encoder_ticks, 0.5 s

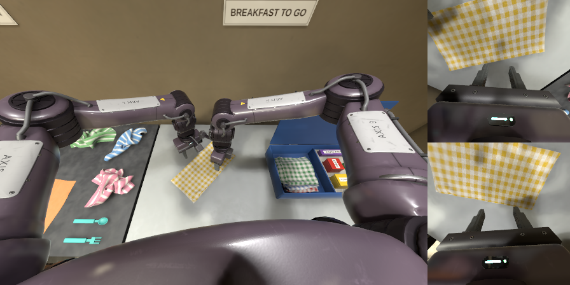R joints 90 27 -108 103 -72 -4 107, 431 -83 93, 0 0 -100, 85 -53 0, 64. L joints 91 15 -110 83 -71 3 4, 495 46 93, 0 1 -100, -42 91 1, 46. Torso joints 770. Base. Head -8 54. Camera 129 -10 671, 58 -8 -81, -14 -99 0
3077,2354,817,3217,1228,2004,3268,64,3089,2219,798,2997,1239,2088,2091,46,770,0,0,2048,1957,2663

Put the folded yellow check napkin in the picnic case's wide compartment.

3035,2331,841,3234,1211,1962,3492,64,3051,2167,823,2902,1224,2078,2239,46,770,0,0,2048,1957,2661
